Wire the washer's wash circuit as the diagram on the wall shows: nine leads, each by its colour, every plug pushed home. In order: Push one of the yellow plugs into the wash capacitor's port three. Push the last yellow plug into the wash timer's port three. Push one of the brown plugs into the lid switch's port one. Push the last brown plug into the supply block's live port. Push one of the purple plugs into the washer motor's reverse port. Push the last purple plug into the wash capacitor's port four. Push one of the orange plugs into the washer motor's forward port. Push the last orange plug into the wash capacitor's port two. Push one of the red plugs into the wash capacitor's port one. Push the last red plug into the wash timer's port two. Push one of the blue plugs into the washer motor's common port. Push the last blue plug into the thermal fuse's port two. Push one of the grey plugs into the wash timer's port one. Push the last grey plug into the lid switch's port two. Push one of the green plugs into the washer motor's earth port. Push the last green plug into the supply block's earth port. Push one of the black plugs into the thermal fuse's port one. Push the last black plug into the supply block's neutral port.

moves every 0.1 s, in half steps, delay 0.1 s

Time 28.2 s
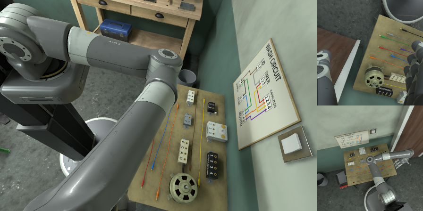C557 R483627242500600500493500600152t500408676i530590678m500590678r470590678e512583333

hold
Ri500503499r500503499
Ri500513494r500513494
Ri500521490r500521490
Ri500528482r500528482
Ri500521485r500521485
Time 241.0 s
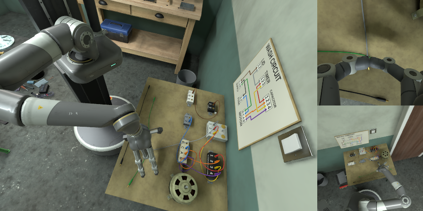C557 R507679298535593491507488401000t500488658i530616664m500508660r470617663e387593304

R497496499i500496503m500498499r500498501
R486474498501500497500t500500499i500502498m500501499r500501499
R471456494505498496500t500495500i500509493m500506500r500507495
R446480490509490496500t500492500i500512490m500510500r500510492e435514527
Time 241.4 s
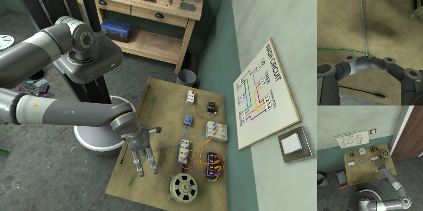C557 R505675297536593492507489401000t500488658i530612666m500509660r470615665e385591305

R435514489512482497500t500493500e430544530
R454520493i500506495e452538521
R486508498503496501500i500503498e483514506
Re505498497
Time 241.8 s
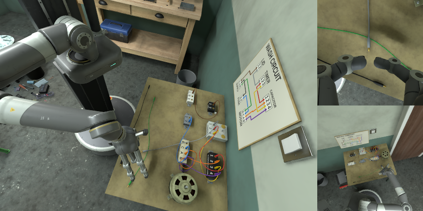C557 R494676296538592501516494401013t500481658i530624657m500518660r470624658e372597311

hold
R500500500500500500500
R503502501498502501500
R524518504496506511500
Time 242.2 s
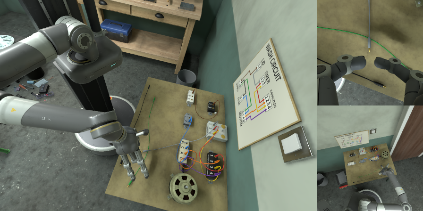C557 R495676296537593500515494401014t500480658i530625657m500518660r470624657e373596310

R546534507494512519500
R554540507491514522500
R546538507491512522500e610474466
R531534505494508516500
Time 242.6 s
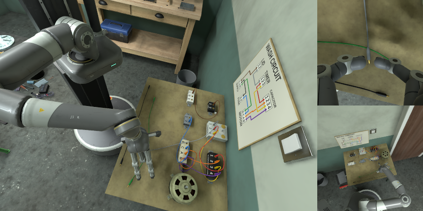C557 R504684297524597493508491401014t500480658i530625657m500518660r470624657e389590304

R519532502497506508500
R507528501
R501526502
R501516502
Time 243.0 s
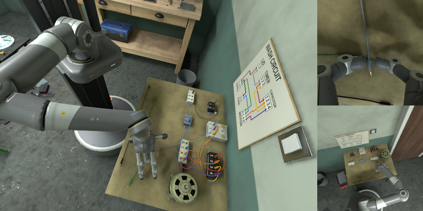C557 R507691297518598491505490401014t500481657i530625657m500518660r470624657e401591300

hold
hold
Rt500503501m500496500
R500502500t500504501m500495500
hold
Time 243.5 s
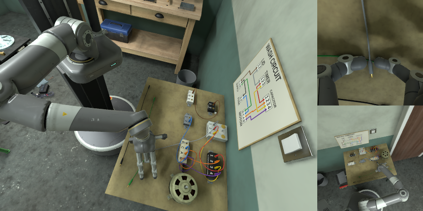C557 R507692298518598491505490401011t500482657i530625657m500516660r470624657e401591300

R498502496t500503501m500495500
R498502496t500503501m500495500
Rm500495500
Rt500500501m500495500
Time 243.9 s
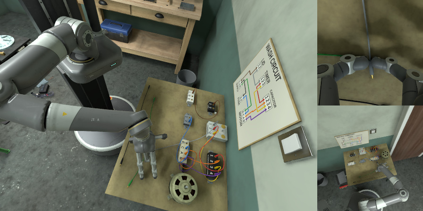C557 R507692298518598491505490401002t500485657i530625657m500511660r470624657e401591300

Rt500498501m500495500
Rm500494499
Rm500494499
Rt500502499m500496497
